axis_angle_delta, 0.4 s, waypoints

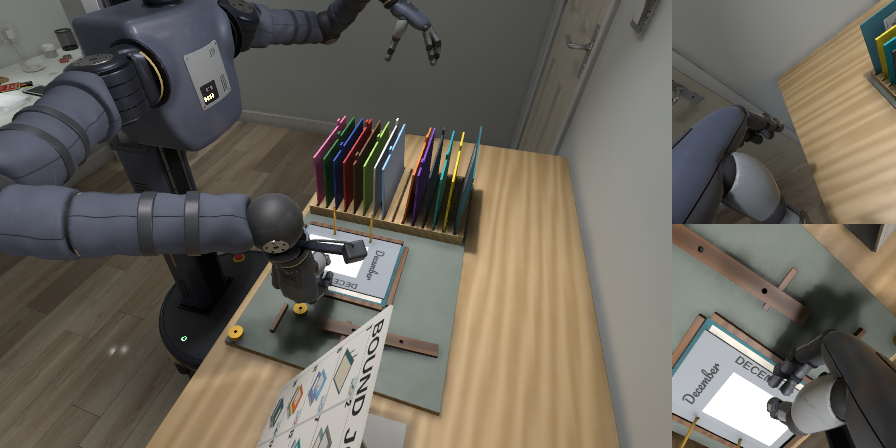R 473 -298 82, 4 85 -53, -3 -53 -85, 8, tips 16 35 124, 25 58 126, 7 58 125, -10 41 63, -21 38 59. L 513 325 249, 0 0 -100, -100 0 0, 96, tips 15 12 123, 21 -106 124, 4 -106 125, -12 -107 122, -28 -104 102. Base. Camera 634 -723 578, -23 72 -65, 96 29 -2

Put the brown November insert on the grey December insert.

right position: 0.0 0.3 0.3; rotation: -0.48 -0.24 0.84 1.2; thumb: 0.0 0.0 0.0; index: -0.2 0.0 0.0; middle: 0.0 0.0 0.0; ring: 0.0 0.0 0.2; little: 0.0 0.1 0.1
left position: 0.0 0.0 0.0
